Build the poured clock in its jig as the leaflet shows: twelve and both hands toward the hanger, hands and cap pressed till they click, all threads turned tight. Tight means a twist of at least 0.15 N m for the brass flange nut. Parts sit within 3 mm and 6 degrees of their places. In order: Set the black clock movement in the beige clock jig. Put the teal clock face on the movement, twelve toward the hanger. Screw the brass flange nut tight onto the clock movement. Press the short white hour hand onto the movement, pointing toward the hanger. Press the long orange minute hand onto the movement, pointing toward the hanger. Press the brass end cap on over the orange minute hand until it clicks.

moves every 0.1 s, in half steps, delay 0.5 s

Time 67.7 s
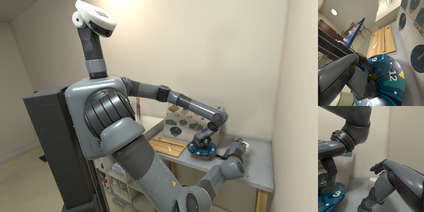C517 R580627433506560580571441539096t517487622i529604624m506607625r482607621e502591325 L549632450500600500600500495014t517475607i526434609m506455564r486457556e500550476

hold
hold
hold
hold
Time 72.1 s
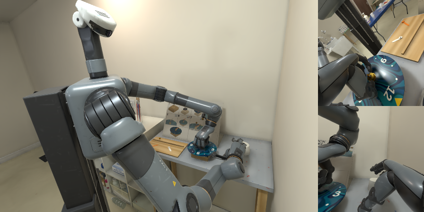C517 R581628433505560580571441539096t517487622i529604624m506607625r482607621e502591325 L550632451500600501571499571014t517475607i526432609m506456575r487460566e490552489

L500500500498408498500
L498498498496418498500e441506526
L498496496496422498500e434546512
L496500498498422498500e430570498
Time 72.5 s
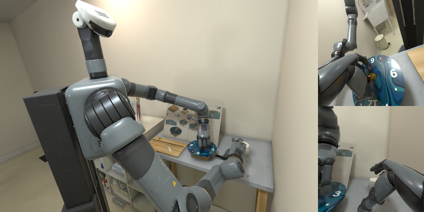C517 R580627433505560580571441539096t517487622i529604624m506607625r482607621e502591325 L550632452499600502497498600014t517475607i526432609m506456575r487460566e474550504

L498500500500420498500
L498498500500414498500
L500498500500404498500
L500500500500394498500
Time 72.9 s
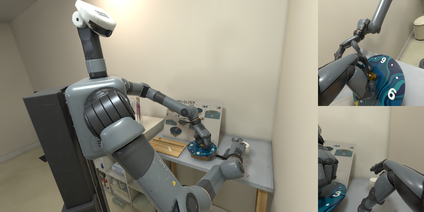C517 R581627433505560580571441539096t517487622i529604624m506607625r482607621e502591325 L550632452499600501436499577014t517475607i526432609m506456575r487460566e462552509

L498500502500388498500
L498500502500388498500e517578417
L498500500502388500500
L498500498502388502500t500496500i500504500
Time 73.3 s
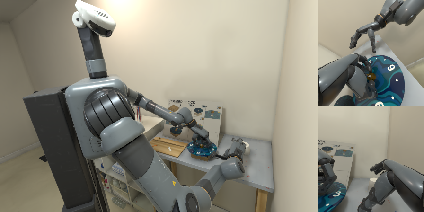C517 R580627433505560580571441539096t517487622i529604624m506607625r482607621e502591325 L549632452499600500403499526014t517475607i526432609m506456575r487460566e451569504

L498500496502390502500t500495500i500505500e556540394
L498500496502404502500i500505500
L498500496502444502500t500501500i500500499
Lt501499499i500502498m500500499r500500499
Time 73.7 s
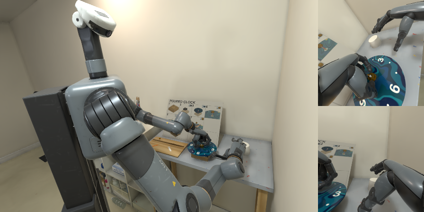C517 R580627433506560580571441539096t517487622i529604624m506607625r482607621e502591325 L549632452500600499415499448014t517475607i526432609m506456575r487460566e453586486

L498500502502496500500t501496498i500505497m500500497r500500497
L498500502502512500500
L500500502500554500500t500497500i500503500m500500497r500500497e472488557
L502502502500592500500m500500497r500500497
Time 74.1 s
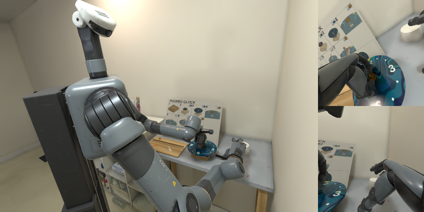C517 R581627433506560580571441539096t517487622i529604624m506607625r482607621e502591325 L549632451500600499472499404008t517471607i525437609m506456575r487460566e462592468

L500502502500608498500t500496499i499504499m500500497r500500497
L500500502500612498500t501495498i500505498m500500497r500500497e451448600
L500500502500612500500t500494498i499506497m500500497r500500497
L502502500500610500500t500493498m500500497e477424587
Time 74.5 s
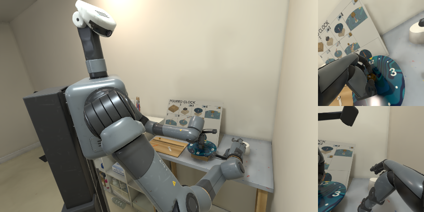C517 R580627433505560580571441539096t517487622i529604624m506607625r482607621e502591325 L549632451500600500467500406008t517471607i525438608m506456572r487460564e460591473

L502502500498610498500t500492497i499508496m500500497r500499498
L502500500498608500500
L502500500498598500500m500499498r500499499
L504500500498588500500r500499499
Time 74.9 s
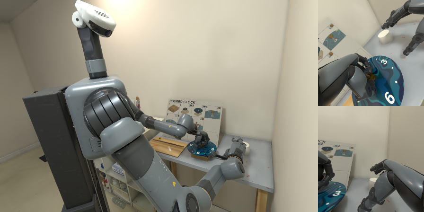C517 R580627433506560580571441539096t517487622i529604624m506607625r482607621e502591325 L549632452500600501409500458007t518471607i525438609m506456568r487460560e451581493

L504502500498582500500
L504502502500578500500
L504500502500576500500
L504502500500582500500
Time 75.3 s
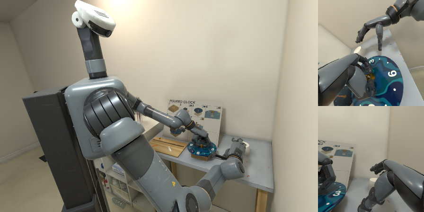C517 R580627433506560580571441539096t517487622i529604624m506607625r482607621e502591325 L549633451499600501407499536007t517470607i525438608m506456565r487459557e454562507

L504500498500594500500
L504500498498602500500
L504500496498608500500
L502500494500610500500
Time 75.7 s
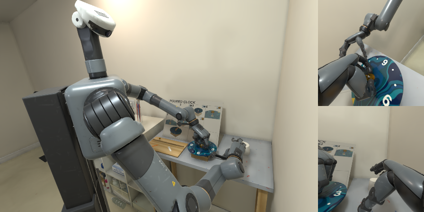C517 R580627433506560580571441539096t517487622i529604624m506607625r482607621e502591325 L549633452500600501443499582007t517470607i525438608m506455564r487458557e466549508

L502500494502610500500e583498425
L500502492502610500500
L500502492502612500500
L498502492502610502500e548492432
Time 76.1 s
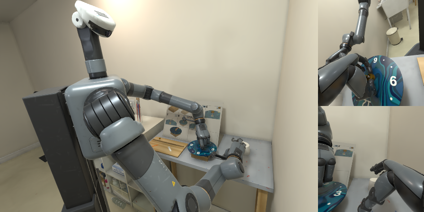C517 R580627433506560580571441539096t517487622i529604624m506607625r482607621e502591325 L549633452501600500510500599007t517470607i525438608m506455564r487458557e480553499

L498500494502610500500e542488445
L498500494502588500500t501496499i500504498
L498500494502544502500t499500500i500501500
Lt500501500i500499500
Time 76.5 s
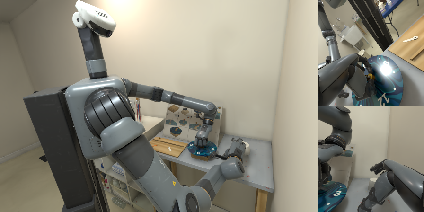C517 R580627433506560580571441539096t517487622i529604624m506607625r482607621e502591325 L549632452501600500579499561007t517471607i525438608m506455564r487458557e494553484

L498502494500502500500t499502500i500498500
L498502496t499503501i500497500
Lt499503500i500497500
Lt500503500
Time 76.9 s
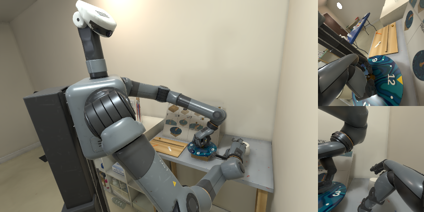C517 R581628433505560580571441539096t517487622i529604624m506607625r482607621e502591325 L549632452500600500600500497007t518471607i525438608m506455564r487458557e500551476

Lt500501500i500498500m500501504r500501504
Li500498500m500501507r500502506
Lm500501507r500502506
Lm500500506r500500506
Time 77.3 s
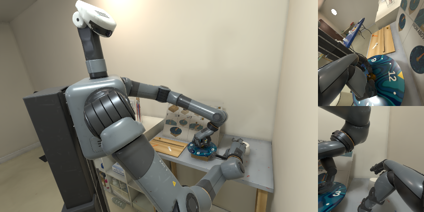C517 R581627433506560580571441539096t517487622i529604624m506607625r482607621e502591325 L549632451500600500600500495011t517473607i526436609m506455564r487458557e500551476

Lm500500504r500500504
Lm500500503
Lr500500501
hold
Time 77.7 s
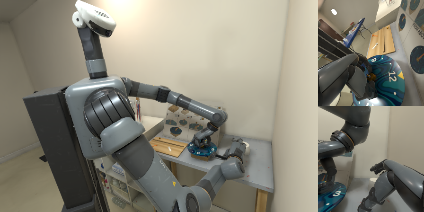C517 R580627433506560580571441539096t517487622i529604624m506607625r482607621e502591325 L549632451500600500600500495014t517475607i526433609m506456569r487460561e500551476

hold
hold
hold
hold
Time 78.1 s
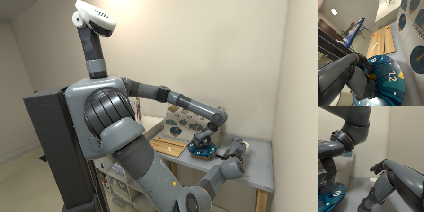C517 R580627433505560580571441539096t517487622i529604624m506607625r482607621e502591325 L549632451500600500600500495014t517475607i526433609m506457574r487460566e500551476

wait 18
L500498498500454500500
L502498498500408500500
L502498502498392500500e470506549
L502500504498390500500
L502498504498390500500
L500498502498390500500e431504576
L500498502498390500500
L500500502498390500500
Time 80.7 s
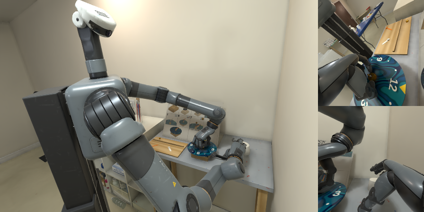C517 R581627433505560580571441539096t517487622i529604624m506607625r482607621e502591325 L550632450500600501589499546014t517475607i526433609m506457574r487460566e496552482

L500498504498394500500e422486559
L500500504498398500500
L498500502498406498500
L496500498498416498500e439510524
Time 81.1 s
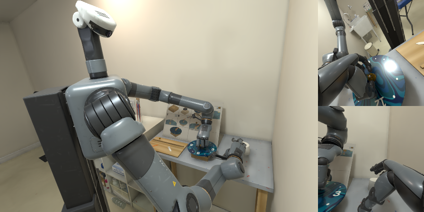C517 R580627433505560580571441539096t517487622i529604624m506607625r482607621e502591325 L550632451500600501527499596014t517475607i526433609m506457574r487460566e482553497

L498498496498420498500e432550508
L498498498498418498500
L498498500498416498500e437580480
L500498500500412498500
